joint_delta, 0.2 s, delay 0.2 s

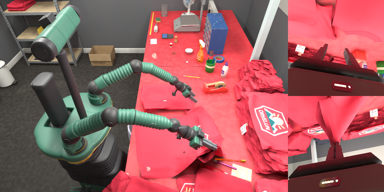R joints 1 49 14 64 -53 15 47, 834 -134 303, 84 0 -55, 0 100 0, 3. L joints 27 63 9 65 1 10 -13, 753 445 106, 65 15 -74, -23 97 -1, 60. Torso joints 633. Base. Camera 633 -819 1275, -16 72 -68, 98 18 -5

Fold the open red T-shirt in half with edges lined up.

R538502541479519524448501 L501500500500500500500500 B500500500
